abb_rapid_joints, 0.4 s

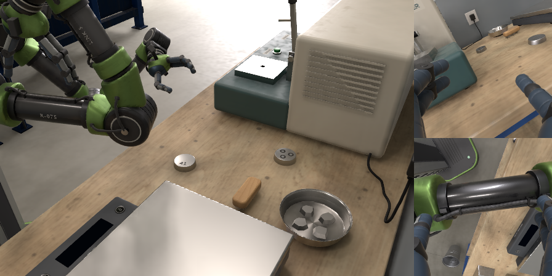R joints 19 77 129 -2 112 1, 253 -278 1180, -3 1 -100, 93 -37 -3, 126, tips 0 -75 146, 12 74 147, -12 74 147. L joints 0 29 108 84 -112 23, 600 -3 992, 44 -90 -5, -81 -37 -46, 83, tips 0 51 146, 12 -50 147, -12 -50 147. Torso joints 382. Camera 444 -1104 1541, 17 80 -58, 97 -23 -2
T_ROB_R: MoveAbsJ [19.4,77.5,129.1,-1.6,112.1,1.1], vmax, fine, tool0;
T_ROB_R: g_MoveTo 126.1;
T_ROB_R: Set_thumb [0.0,-74.8,145.6];
T_ROB_R: Set_index [11.5,73.6,146.7];
T_ROB_R: Set_middle [-11.5,73.6,146.7];
T_ROB_L: MoveAbsJ [0.3,28.8,108.1,84.0,-111.9,23.5], vmax, fine, tool0;
T_ROB_L: g_MoveTo 83.3;
T_ROB_L: Set_thumb [0.0,50.8,145.6];
T_ROB_L: Set_index [11.5,-49.6,146.7];
T_ROB_L: Set_middle [-11.5,-49.6,146.7];
Set_torso [382.0];

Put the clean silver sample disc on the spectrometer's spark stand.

T_ROB_R: MoveAbsJ [21.5,77.5,129.0,-1.7,112.1,1.2], vmax, fine, tool0;
T_ROB_L: MoveAbsJ [-15.5,35.2,103.1,77.3,-109.1,33.4], vmax, fine, tool0;
T_ROB_L: g_MoveTo 83.9;
T_ROB_L: Set_thumb [0.0,50.6,145.6];
T_ROB_L: Set_index [11.5,-50.0,146.7];
T_ROB_L: Set_middle [-11.5,-50.0,146.7];
